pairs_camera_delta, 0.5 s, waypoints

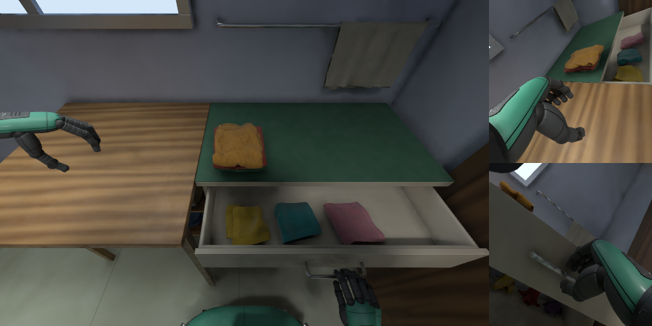R 253 316 527, 0 -36 93, 0 -93 -36, 25, tips 15 28 124, 21 67 125, 4 68 126, -12 69 122, -27 71 109. L -376 -16 444, 26 63 73, -73 62 -28, 60, tips 15 -9 125, 21 -84 125, 4 -84 125, -13 -84 121, -28 -87 109. Base. Head 0 41. Camera 1286, 0 -66 -75

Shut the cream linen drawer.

R: position x=+0 y=-4 z=+11 grip=+3 thumb thumb_x=-1 thumb_y=-2 thumb_z=+0 index index_x=+0 index_y=+1 index_z=+0 middle middle_x=+0 middle_y=+0 middle_z=-1 ring ring_x=+0 ring_y=+0 ring_z=+0 little little_x=+0 little_y=+0 little_z=+0 | L: position x=+0 y=+0 z=+0 rotation rx=+0.3 ry=+0.3 rz=-0.1 grip=+1 thumb thumb_x=+0 thumb_y=-1 thumb_z=+0 index index_x=+0 index_y=+0 index_z=+0 middle middle_x=+0 middle_y=+0 middle_z=+0 ring ring_x=+0 ring_y=+0 ring_z=+0 little little_x=+0 little_y=+1 little_z=+0 | base forward=+0 left=+0 turn_left=+0.0 | head pan=-0.1 tilt=+0.0
